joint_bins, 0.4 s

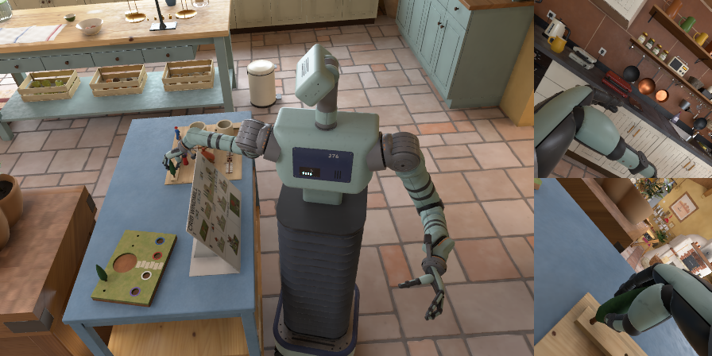R joints -41 12 86 76 85 -57 -25, -210 -708 914, 7 -20 -98, 32 -92 21, 21, tips 13 22 104, 18 56 105, 4 54 105. L joints -11 26 11 130 52 -37 86, 426 289 1145, 65 -76 -9, -76 -65 -2, 81, tips 13 10 103, 18 -89 104, 3 -89 105. Torso joints 379. Base. Camera 1043 86 2134, -70 -20 -68, -21 98 -6

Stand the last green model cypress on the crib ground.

110 135 123 167 122 109 183 18 128 128 128 128 128 128 128 128 128 128 128 128 128 128 128 128 255 128 128 128 128 128 128 128 128 128 128 128 128 128
